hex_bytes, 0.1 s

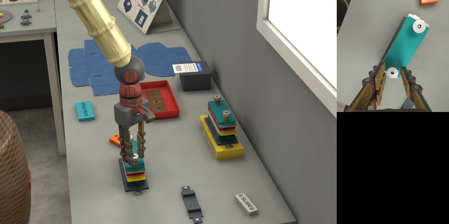R -111 945 1349, 1 100 0, 74 -1 68, 35. Base. Camera 1059, -1 51 86, 100 1 0

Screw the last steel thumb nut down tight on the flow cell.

8048038037FF812557DA0800800800
